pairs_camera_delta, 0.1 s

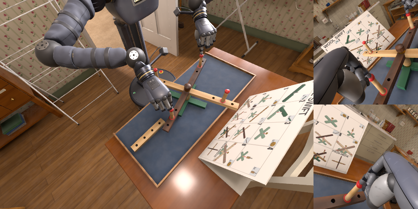R 52 11 536, 40 69 60, 36 48 -80, 0, tips 21 43 81, 18 44 123, 6 43 75, -10 40 66, -22 38 60. L 214 -253 668, 13 80 58, -21 -55 81, 0, tips 21 -44 80, 17 -50 125, 6 -44 75, -10 -40 67, -22 -39 60. Base. Camera 659, -14 -51 -85

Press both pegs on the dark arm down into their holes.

R: position x=-2 y=-8 z=-15 rotation rx=+0.2 ry=-0.1 rz=+0.1 thumb thumb_x=+1 thumb_y=+1 thumb_z=+0 index index_x=+0 index_y=+0 index_z=+0 middle middle_x=+0 middle_y=+0 middle_z=+0 ring ring_x=+0 ring_y=+0 ring_z=+1 little little_x=+0 little_y=+0 little_z=+0 | L: position x=-1 y=-10 z=-16 rotation rx=+0.3 ry=-0.1 rz=+0.0 thumb thumb_x=+0 thumb_y=+0 thumb_z=+0 index index_x=-1 index_y=-5 index_z=+1 middle middle_x=+0 middle_y=+1 middle_z=+0 ring ring_x=+0 ring_y=+0 ring_z=+0 little little_x=+0 little_y=+0 little_z=+0
